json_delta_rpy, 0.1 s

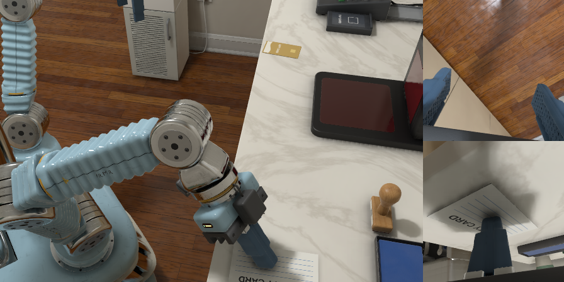R 229 -643 921, 25 -57 -79, 92 40 0, 0. L 425 202 879, 0 0 -100, 0 100 0, 94. Camera -32 -896 1501, 40 60 -70, 84 -55 0

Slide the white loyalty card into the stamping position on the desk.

{"right": {"position": {"x": -4.2, "y": 10.8, "z": 12.3}, "rotation": {"roll": 0.0, "pitch": 0.0, "yaw": 0.3}, "grip": 0.43}}
